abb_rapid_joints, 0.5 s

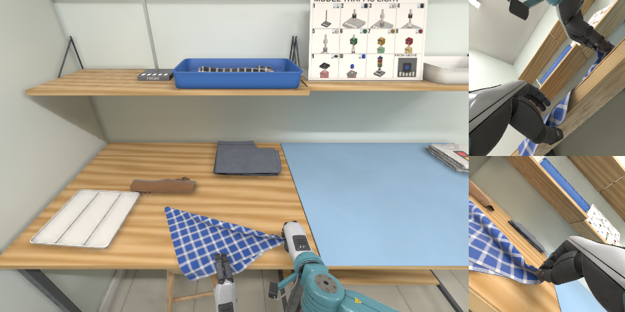R joints 31 35 -62 107 -35 -60 83, 538 -150 827, 58 0 -81, 81 1 58, 0, tips 13 41 125, 20 50 125, 4 48 125. L joints 27 -2 -84 50 -87 -94 125, 473 34 777, 93 20 -30, -30 -6 -95, 51, tips 15 -13 125, 21 -80 125, 4 -78 125. Torso joints 298. Base. Head 0 34. Camera 160 0 1372, 83 0 -56, 0 -100 0
T_ROB_R: MoveAbsJ [30.9,35.5,-62.1,107.0,-34.8,-59.6,82.9], vmax, fine, tool0;
T_ROB_R: g_MoveTo 0.0;
T_ROB_R: Set_thumb [13.1,40.7,125.1];
T_ROB_R: Set_index [19.9,49.7,125.3];
T_ROB_R: Set_middle [3.8,48.3,124.7];
T_ROB_L: MoveAbsJ [27.3,-1.8,-83.8,49.7,-87.1,-94.0,124.7], vmax, fine, tool0;
T_ROB_L: g_MoveTo 50.6;
T_ROB_L: Set_thumb [15.4,-13.5,124.6];
T_ROB_L: Set_index [20.9,-79.9,125.2];
T_ROB_L: Set_middle [4.2,-78.3,125.2];
Set_torso [298.3];
Set_base [0.0,0.0,0.0];
Set_head [0.0,34.4];

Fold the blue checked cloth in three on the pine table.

T_ROB_R: MoveAbsJ [31.9,36.5,-61.5,110.8,-32.8,-61.8,80.6], vmax, fine, tool0;
T_ROB_R: Set_thumb [16.5,58.3,118.8];
T_ROB_R: Set_index [19.8,39.5,121.1];
T_ROB_R: Set_middle [4.1,44.1,122.6];
T_ROB_L: MoveAbsJ [28.6,1.5,-85.3,58.1,-85.9,-95.1,119.5], vmax, fine, tool0;
T_ROB_L: g_MoveTo 49.3;
T_ROB_L: Set_thumb [15.4,-14.3,124.8];
T_ROB_L: Set_index [20.9,-79.4,125.1];
T_ROB_L: Set_middle [4.2,-79.1,125.0];
Set_torso [283.4];
Set_base [-0.1,0.0,0.0];
Set_head [0.2,34.4];
